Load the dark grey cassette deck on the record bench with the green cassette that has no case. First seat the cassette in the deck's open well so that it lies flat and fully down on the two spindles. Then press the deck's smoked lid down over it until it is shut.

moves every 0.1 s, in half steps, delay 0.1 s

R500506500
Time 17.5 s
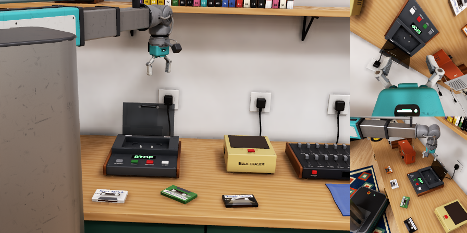C518 R487585623500600500427500432070e475537601

R502506495501508502500
R505506487504520505500
R510504474506540508500
R515504460506558513500
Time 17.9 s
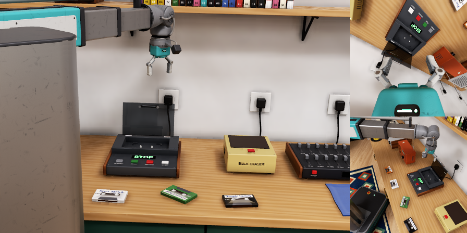C518 R488585621498600502420499440070e476537599

R517502451506572517500
R519502445505578522500
R521500444502582523500
R521498444501582526500
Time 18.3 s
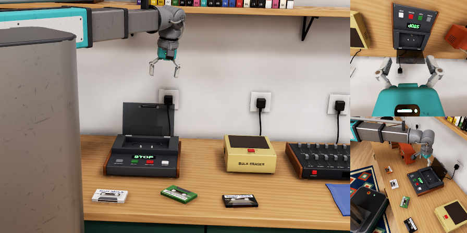C518 R493584608486598511401486499070e485537583

R521498444499580527500
R521496444495580528500
R521494444492580532500
R523494444490578535500
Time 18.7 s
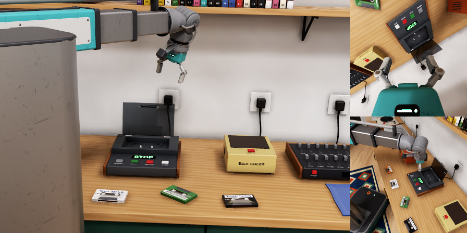C518 R497583598476595520419469549070e491537572

R522492442488576536500
R523490444486576537500
R523490444482574539500
R524488441481572541500
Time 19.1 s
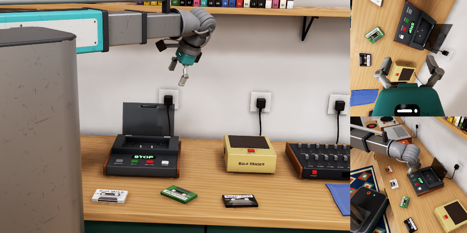C518 R502579585464589529470460586070e500537557

R524488441480572542500
R526486440476570544500
R525486445476564544500
R524486447476560544500
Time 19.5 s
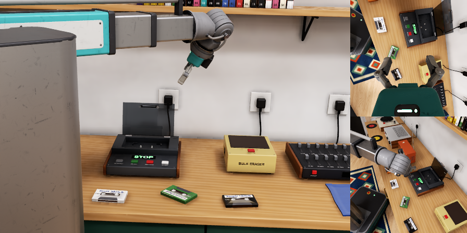C518 R508576572454581537530475592070e509537542

R518488457479548536500
R512494468484534527500
R508498483490518516500
R504502494496506506500
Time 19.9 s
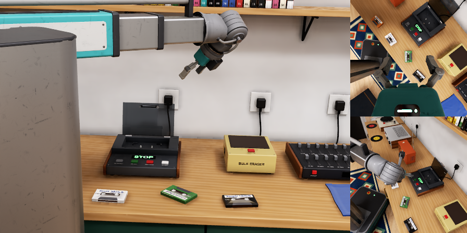C518 R511572564448574542562499579070e515537531

hold
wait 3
R500508500
R500512500
R500520500e500514500
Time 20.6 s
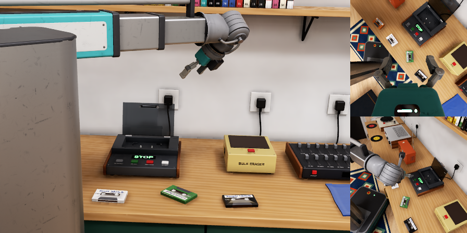C518 R512572563447574542562500578070e516537531

R498526501e500522500
R498534501e500528500
R500540500e500536500
R500548500e500540500
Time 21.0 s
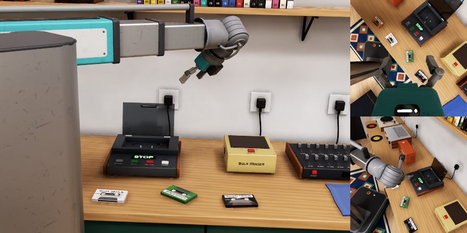C518 R511577563447574542562500578070e516541531

R500552500e498542501
R500558500e496544502
R500562500e496544502
R500560500e496544502
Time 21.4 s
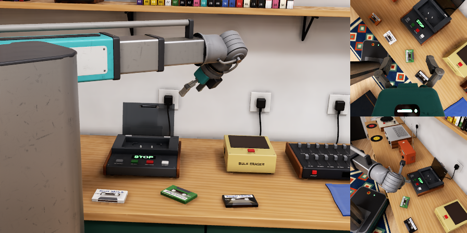C518 R512587563448574542562500578070e516551531

R500558500e498544501
R500556500e500544500
R500558500e500544500
R500558500e500544500
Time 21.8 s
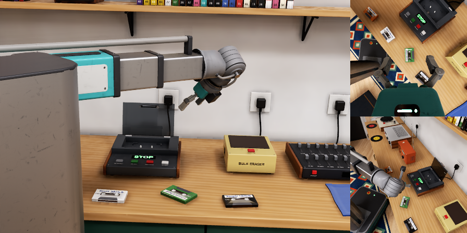C518 R512597563448575541562500578070e515561531

R500558500e500544500
R500556500e500544500
R500558500e500544500
R500558500e498544501
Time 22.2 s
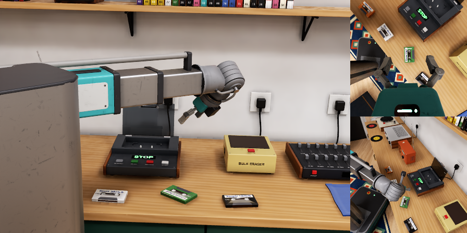C518 R512607563448575541562500578070e515571531

R500558500e498544501
R500556500e500544500
R500556500e500544500
R500556500e498544501
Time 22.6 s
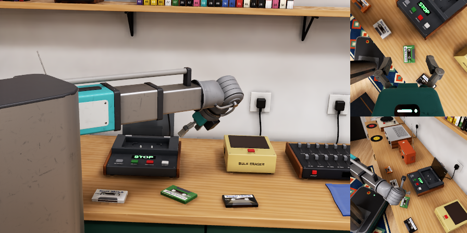C518 R512618563448575541562500578070e515583531

R500558500e498544501
R500558500e498544501
R500558500e498544501
R500556500e498544501
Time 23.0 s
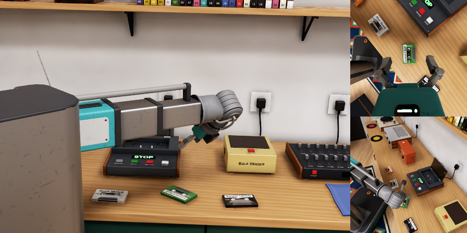C518 R512627563448575541562500578070e515591531

R500556500e500544500
R500558500e498544501
R500556500e498544501
R498556501e498544501
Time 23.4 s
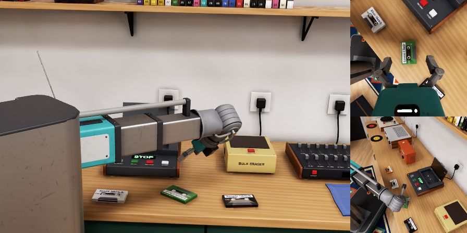C518 R512637563448575541562500578070e515601531

R500556500e498544501
R500558500e498544501
R500558500e498544501
R500556500e500544500
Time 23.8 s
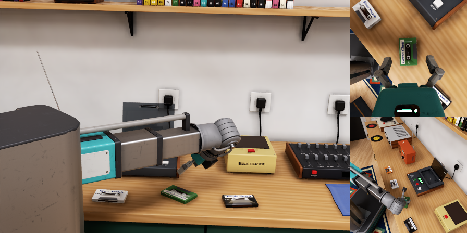C518 R512647563448575541562500578070e515611531

R500556500e500544500
R500554500e500544500
R500550500e502544499
R500542500e503542497
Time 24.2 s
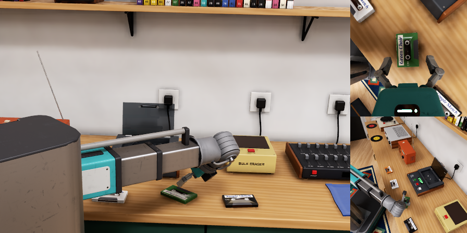C518 R512657563448575541562500578070e515621531

R500534500e502530499
R500524500e500520500
R500516500e500510500
hold
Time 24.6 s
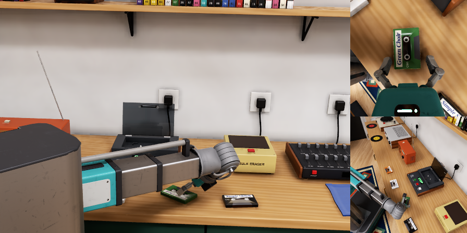C518 R512663563447574542562500578070e516628530

hold
hold
R497506499
R493508499498500496500
R491512500496500495500
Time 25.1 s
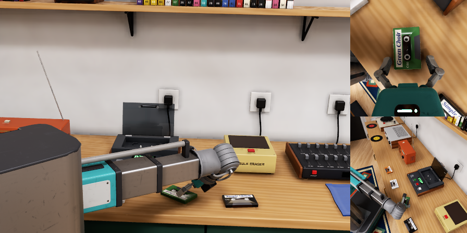C518 R511664563448574542562500578070e515628530

R493514499495500494500
R496516500494500492500
R497516499494500492500
R500518500492500493500
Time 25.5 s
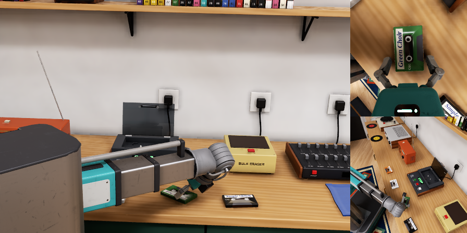C518 R510666563451578539562500578070e513628531

R500516500492500493500
R500516500494500492500
hold
R500508500498500496500
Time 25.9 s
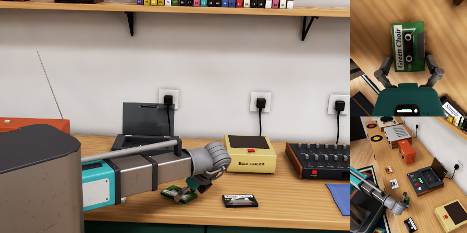C518 R510668563456583535562500578070e510628533

hold
hold
R500506500500500500460
R500506500500500500460
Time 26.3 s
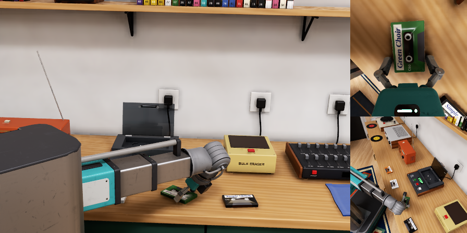C518 R510668563457583535562500578070e510628533

R500506500500500500460
R500504500500500500460
R500506500500500500490
R500506500500500500490
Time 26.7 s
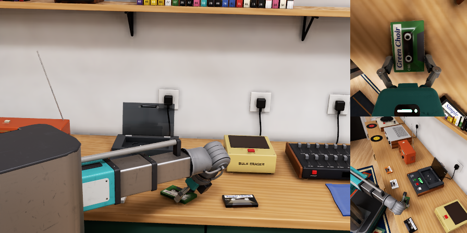C518 R510668563457583535562500578064e510628533

R500506500500500500490
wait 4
R500502500
R500490500e500484500
R500472500e502468499
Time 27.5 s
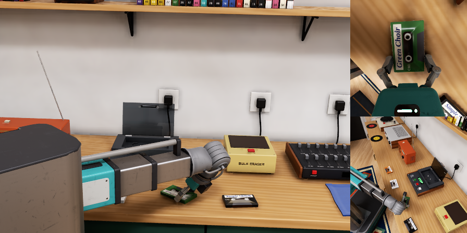C518 R510668563457583535562500578063e510628533

R500456500e504458498
R500448500e505456498
R500448500e504456498
R500450500e504456498
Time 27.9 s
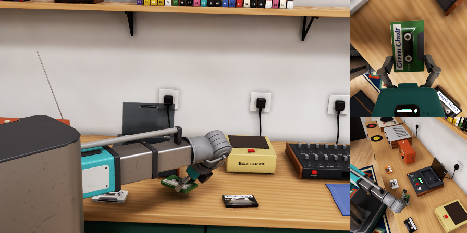C518 R510658563456582535562500578063e510620533

R498452501e503456501
R498460501e499456503
R500474500e497466503
hold
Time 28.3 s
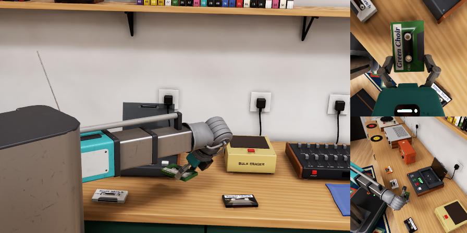C518 R510649563457583535562500578063e510610533

hold
hold
hold
hold
R498506501500490500500
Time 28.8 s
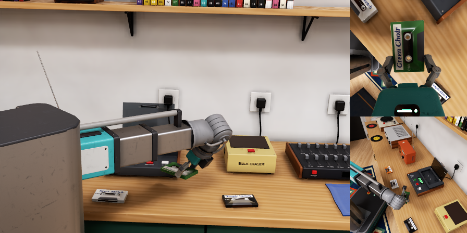C518 R510648563457583535562500578063e510608533

R497506503500478500500
R494506507498462501500
R489506509500450500500
R485510516502442495500
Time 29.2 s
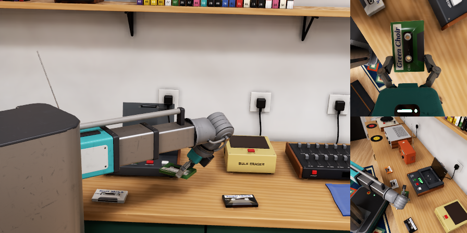C518 R509648564451584524544500590063e512608537

R484514518504438489500
R485516520507438486500
R483518521508438483500
R481518522506438484500
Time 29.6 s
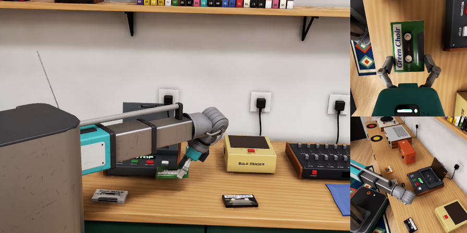C518 R506650568452587505499494600063e510608549

R480518524502438486500
R481516526501436487500
R479512527499436487500
R478510530497436488500
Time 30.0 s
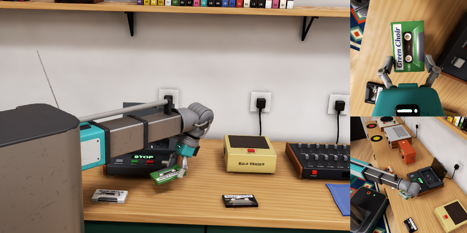C518 R501652573464592485452495588063e502608561

R476508530496436491500
R477506532492436493500
R475502533490436493500
R475500533489438496500
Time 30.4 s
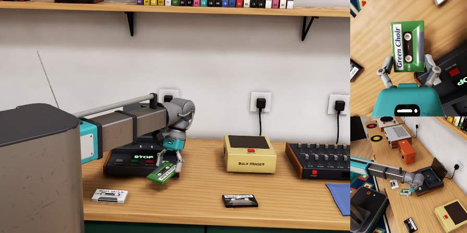C518 R496653581485593466413504549063e487608578

R475498533488438499500
R476496535487436501500
R475494538486436502500
R475492538482438504500
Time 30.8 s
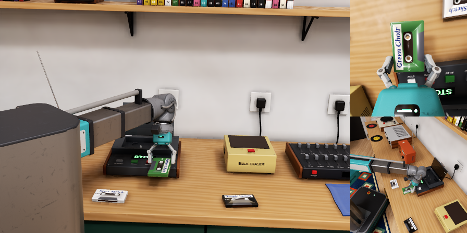C518 R491651587502589455401507509063e478608587

R475492538483438506500
R474494540485438507500
R474498540489438505500
R473502543495436502500
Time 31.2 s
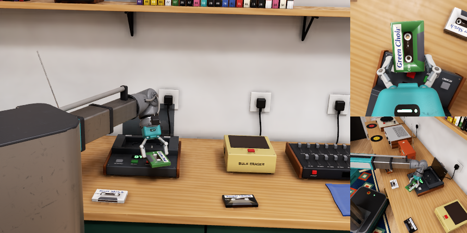C518 R485648597524584451410500456063e462608599

R473504543498436501500
R472506545500434500500
R473506547502434499500
R471506548502436499500
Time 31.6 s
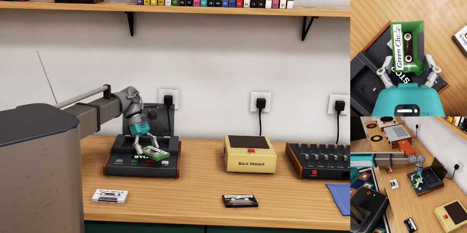C518 R479648606542584465437500423063e451608600

R471506548500436500500
R472506545500438500500
R475506542502444499500
R480506533502458499500
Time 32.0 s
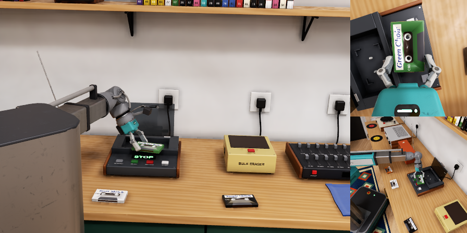C518 R473648616554583488479500402063e440608599

R488506523500472500500
R494506511500486500500
hold
hold
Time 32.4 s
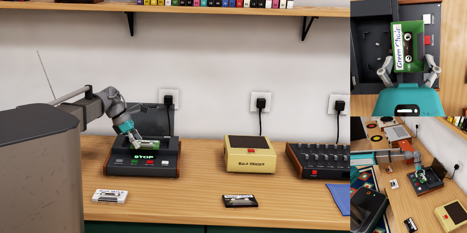C518 R471648620555583498497500400063e436608598

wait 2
R499506513
R500506529
R500506548
R499506562
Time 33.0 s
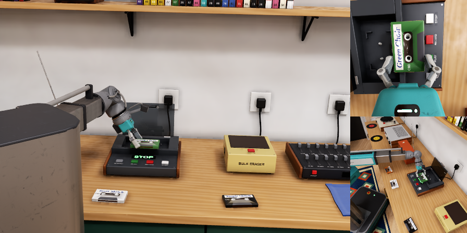C518 R471648623555583498497500400063e436608600

R500506568
R499506566
R500506553
R499506536
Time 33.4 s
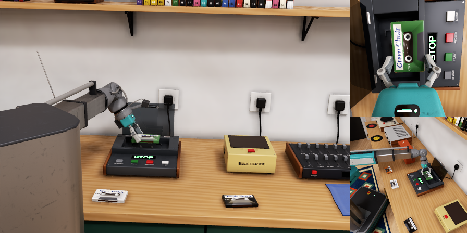C518 R470648637555583498497500400063e437608614

R499506518
hold
hold
hold
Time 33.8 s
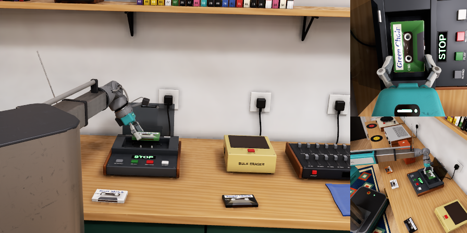C518 R470648642555583498497500400063e437608619

hold
R500504500
R500508500
R500522500e499516498
R500536500e499530498
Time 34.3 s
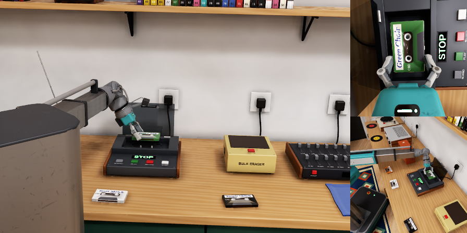C518 R470649642555583498497500400063e437608619

R500540500e499536498
R500532500e499528498
R500518500
hold
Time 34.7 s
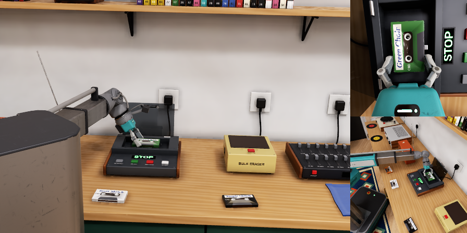C518 R470655642555583498497500400063e437615619

hold
hold
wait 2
R500508500
R500510500
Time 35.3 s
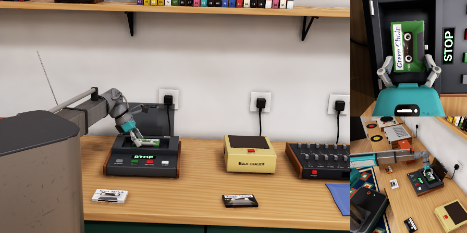C518 R470655642555583498497500400063e437615619

R500512500
R500512500
R500512500
R500514500
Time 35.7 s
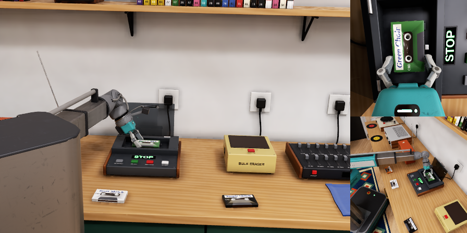C518 R470656642555583498497500400063e437616619

R500514500
R500514500
R499514498
R499514498
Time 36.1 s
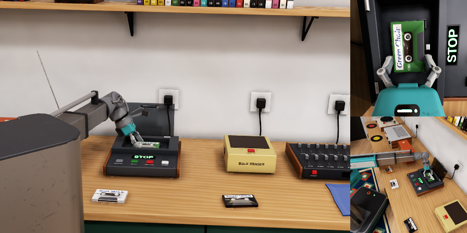C518 R470658642556583498497500400063e437619619

R500506500e500498500
hold
R500504500
hold
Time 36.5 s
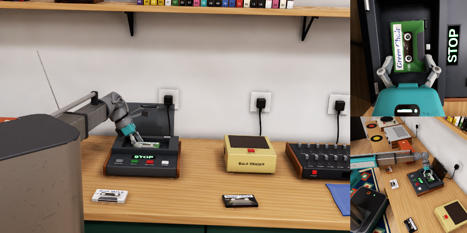C518 R470658642555583498497500400063e437618619

hold
R500506500500500500510
hold
hold
hold
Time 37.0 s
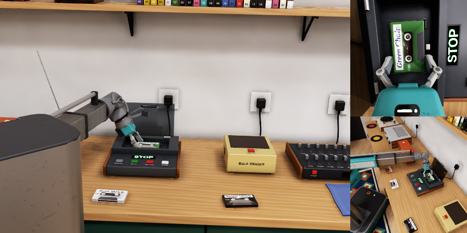C518 R470658642555583499497500400068e437618619

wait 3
R500504500
R500496500e500492500
R500482500e500476500
R500464500e498464501
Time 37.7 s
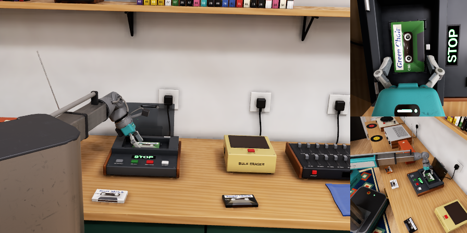C518 R470658642556583498497500400070e437618619

R500454500e496456502
R500448500e496456500
R500450500e498456501
R500454500e500456500
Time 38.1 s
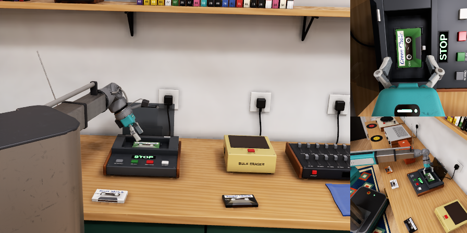C518 R470648642557582498497500400070e436609619

R500464500e504456500
R500480500e504470500
hold
hold
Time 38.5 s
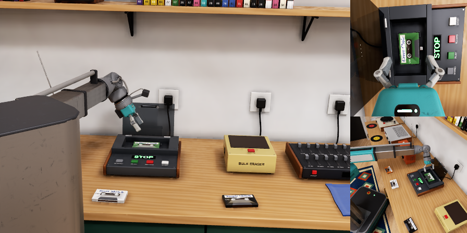C518 R470640642555583498497500400070e437600619

hold
hold
R502498499499500494460
R503492501501500487460
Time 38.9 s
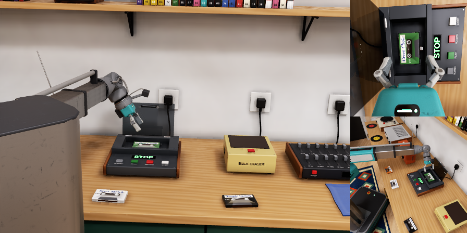C518 R470640642556583498497500400070e437600619

R502482504499502478460
R504472505498502470460
R506464508498500466460
R505460511500500465463
